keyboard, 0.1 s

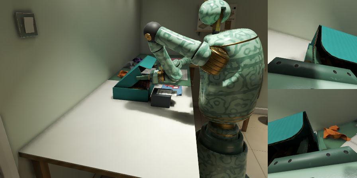R 102 339 1343, -96 8 28, 29 4 96, 30. L 26 334 1036, -97 13 19, 19 -4 98, 2. Base. Camera 1266, 0 37 93, 100 0 0

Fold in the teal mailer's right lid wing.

R> d3 s1 q1 z3 L> x2
